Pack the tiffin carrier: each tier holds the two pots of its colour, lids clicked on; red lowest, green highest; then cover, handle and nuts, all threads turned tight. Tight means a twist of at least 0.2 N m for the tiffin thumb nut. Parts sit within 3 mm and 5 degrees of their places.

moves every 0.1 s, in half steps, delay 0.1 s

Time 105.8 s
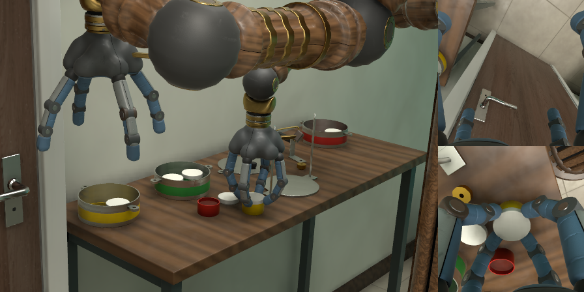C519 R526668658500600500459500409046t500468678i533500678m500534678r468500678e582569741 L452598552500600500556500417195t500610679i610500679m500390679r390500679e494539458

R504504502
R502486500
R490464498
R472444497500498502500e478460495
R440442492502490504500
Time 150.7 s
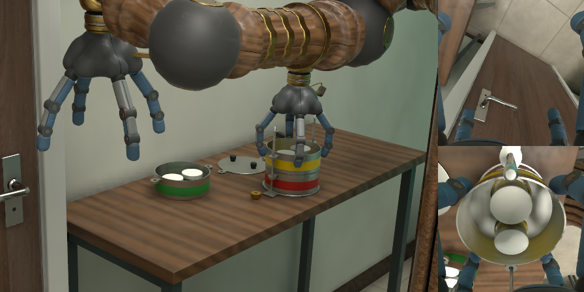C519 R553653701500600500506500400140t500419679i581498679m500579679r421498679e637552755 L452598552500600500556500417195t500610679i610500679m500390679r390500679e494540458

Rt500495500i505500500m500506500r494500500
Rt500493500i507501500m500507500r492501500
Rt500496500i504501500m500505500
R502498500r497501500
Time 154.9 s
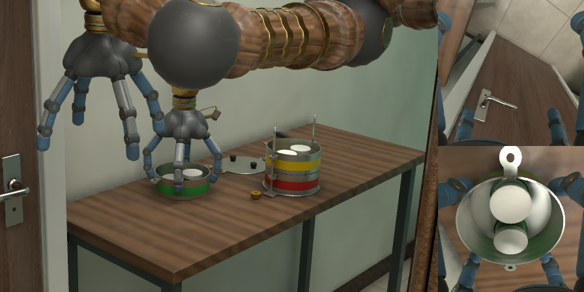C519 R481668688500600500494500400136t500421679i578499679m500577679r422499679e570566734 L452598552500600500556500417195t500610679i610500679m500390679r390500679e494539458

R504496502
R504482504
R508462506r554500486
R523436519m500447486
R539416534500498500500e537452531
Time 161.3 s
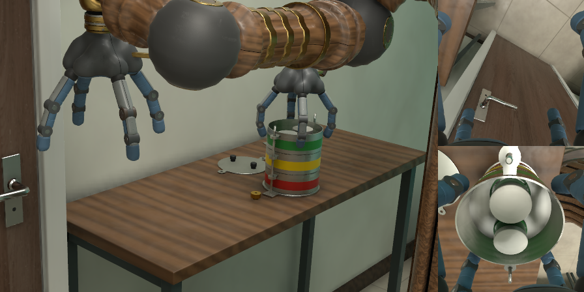C519 R553639701500600500506500400152t500413679i585500679m500585679r415499679e639546755 L452598552500600500556500417195t500610679i610500679m500390679r390500679e494540458

hold
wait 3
R502486500
R502472500t500506500i498500500m500498500r502500500
R502452502t500512500i492500500m500493500r507500500
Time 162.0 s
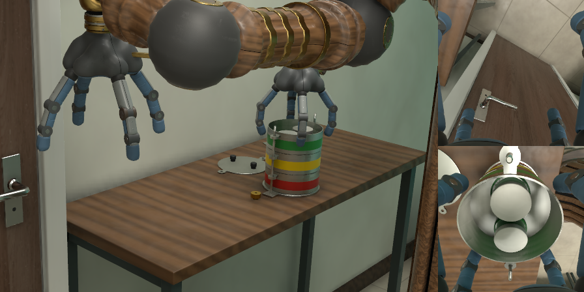C519 R553637701500600500506500400152t500414679i586500679m500586679r414500679e639545755 L452598552500600500556500417195t500610679i610500679m500390679r390500679e494540458

R498434506500498500500t500513500i488500500m500489500r511500500
R479424529500488500500t500508500i488500500m500489500r511500500e500448496
R456428556500478500500i488500500m500489500r511500500
R439452578500472500500t500502500i495500500m500489500r510500500
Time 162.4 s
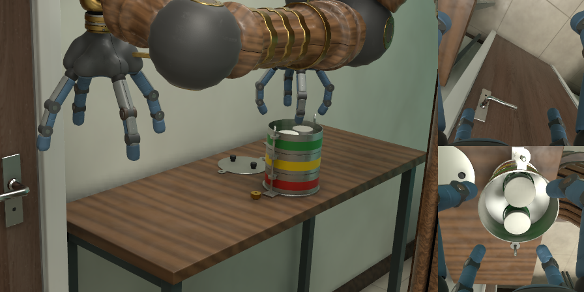C519 R550623705500600501512501401128t500427679i574500679m500575679r425500679e640536755 L452598552500600500556500417195t500610679i610500679m500390679r390500679e494540458

R429482589500466500500t500503500i495500500m500495500r505500500e466502501
R430516591500462500500t500503500i496500500m500496500r504500500e460518504
R435546585500458500500t500505500e454538504
R445572574502458502500t500501500i499500500e458552504
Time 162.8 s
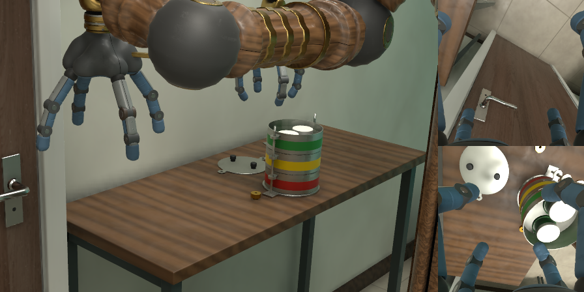C519 R534622724501600500539499408118t500430679i568500679m500567679r432500679e634535755 L452598552500600500556500417195t500610679i610500679m500390679r390500679e494539458

R454590562502460502500t500507499i490500498m500489498r511500498e458560502
R468606545502462502500t500502500i499500500m500499500r501500500e462564502
R477614533502466502500t500506499i493500499m500493499r507500499e468568497
R487610521502476502500t500499501i504500501m500505501r495500501e480562497
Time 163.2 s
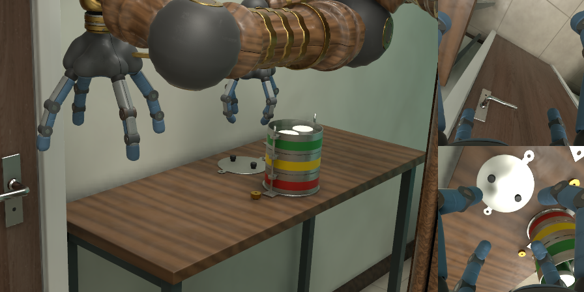C519 R524642737501600499564499424107t500435678i563500678m500562679r438500678e625547755 L452598552500600500556500417195t500610679i610500679m500390679r390500679e494540458

R494598510502486502500e482556495
R500574504504492502500e488546494
R502548500t500499500m500502500e494528496
R504524498
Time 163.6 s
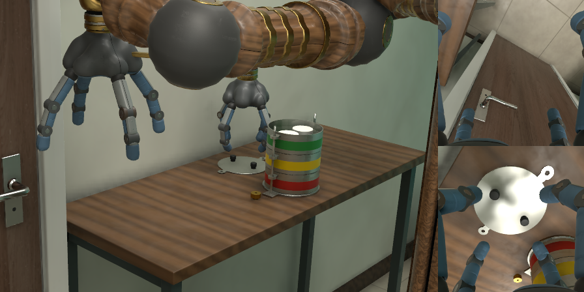C519 R522661739501600500572499431111t500434679i565500679m500565679r434500679e621559754 L452598552500600500556500417195t500610679i610500679m500390679r390500679e494539458

hold
hold
hold
R502512500498502502500
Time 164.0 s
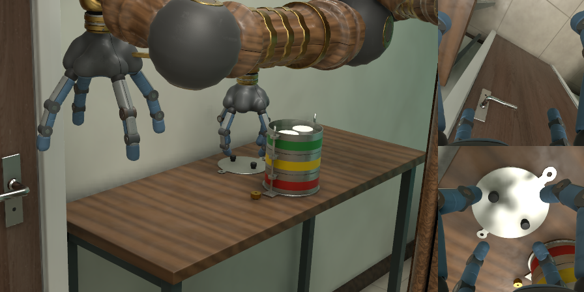C519 R522663739500600501572500431112t500434679i565500679m500566679r434500679e621561754 L452598552500600500556500417195t500610679i610500679m500390679r390500679e494539458

R502526500
R504536500
R502538500t500503500i497500500m500497500r503500500
R502532500t500509500i491500500m500491500r509500500
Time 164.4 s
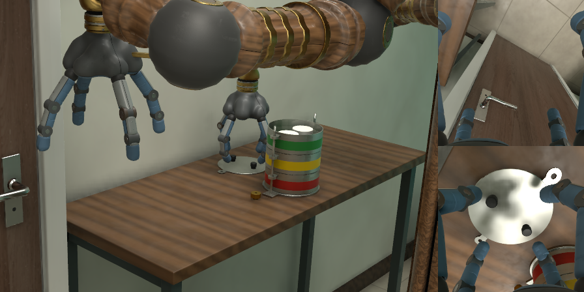C519 R522670739500600500571500430111t500434679i565500679m500565679r434500679e621566753 L452598552500600500556500417195t500610679i610500679m500390679r390500679e494539458

R502522500t500512500i488500500m500488500r512500500
Rt500512500i488500500m500488500r512500500
Rt500503499i496500499m500496499r505500499
Rt500507498i491500497m500488497r509500497
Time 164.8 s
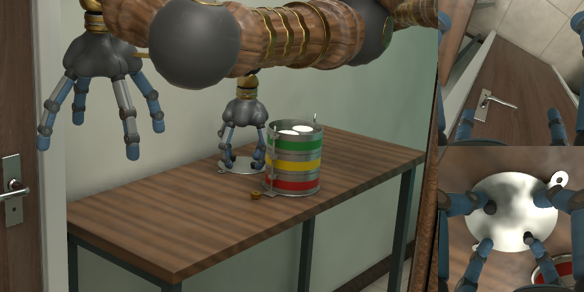C519 R522673739500600500571500430094t500444680i554500679m500557680r446500679e620568753 L452598552500600500556500417195t500610679i610500679m500390679r390500679e494539458

Rt500513496i484500495m500480494r516500495
Rt500516495i482500494m500477493r518500494
Rt500519495i484500496m500475493r516500496
R502496498t500519495m500474493
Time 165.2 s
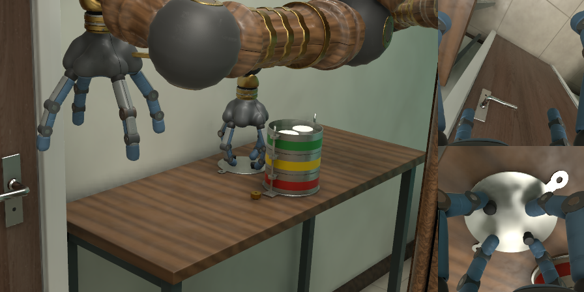C519 R522673739500600500571500430092t500445679i536500673m500556679r464500673e620568753 L452598552500600500556500417195t500610679i610500679m500390679r390500679e494539458

R504482498i496500499r504500499e498486502
R504462500i499500500e498476504
R504434500e504466506
R506412496t500517496i501500501m500475493r499500501e510450508
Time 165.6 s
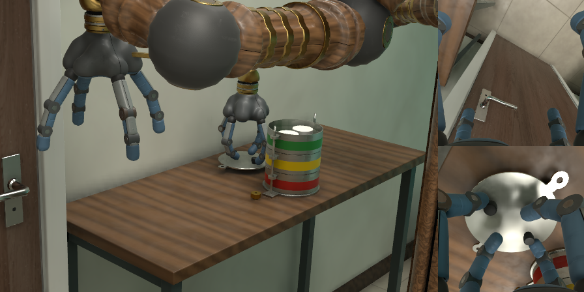C519 R523668739500600500571500430091t500445679i532500672m500556679r468500672e621565753 L452598552500600500556500417195t500610679i610500679m500390679r390500679e494539458

R508392494498498500500e514440507
R514382489498498500500e516438505
R519380481t500516496i502500501m500477494r498500501e520434505
R525382473500498500500t500515496i503500501m500478494r497500501e520434501
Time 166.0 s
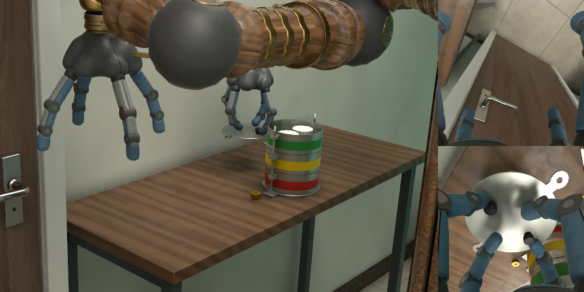C519 R524644737499600500572501431091t500445679i533500673m500556679r467500673e625552755 L452598552500600500556500417195t500610679i610500679m500390679r390500679e494539458

R534390461t500514496i504500501m500479495r496500501e526438499
R546400448498498498500i504500501m500480495r496500501e530442497
R559418434498498498500e538454496
R569440421498498498500t500515496i499500500m500477494r501500500e536460495
